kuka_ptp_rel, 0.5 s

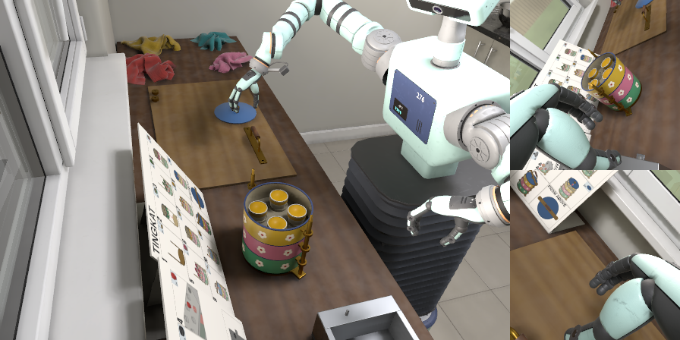R joints 86 96 -84 124 86 -49 61, 480 -283 168, -2 9 -100, 98 22 0, 53, tips 13 6 105, 18 72 106, 4 72 106. L joints -6 69 54 123 147 -114 19, 316 399 274, 6 -6 -100, -70 71 -9, 38, tips 13 -14 104, 18 -65 105, 4 -65 105. Torso joints 222. Base. Camera 781 778 796, -24 -74 -62, -96 27 5

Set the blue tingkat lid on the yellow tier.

R: PTP_REL {A1 -8.20, A2 9.93, A3 -1.91, A4 -4.77, A5 -6.53, A6 6.34, A7 0.98}
R: GRIP(53.2)
L: PTP_REL {A1 0.04, A2 0.03, A3 -0.07, A4 -0.03, A5 -0.04, A6 0.03, A7 -0.01}
L: GRIP(37.8)
